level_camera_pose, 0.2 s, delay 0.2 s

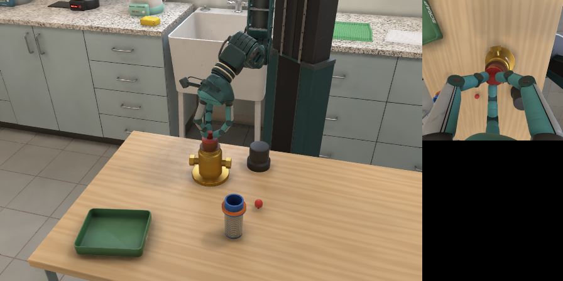R -11 592 932, -16 98 -14, 74 21 64, 15, tips 0 -17 151, 13 7 150, -13 8 150. Base. Camera 1603, -1 55 83, 100 1 0
R497648483484598486574521564015t500500500i500500500m500500500 B500500500

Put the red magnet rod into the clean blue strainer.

R497633483484598486574521564000t500508497i490494495m510494495
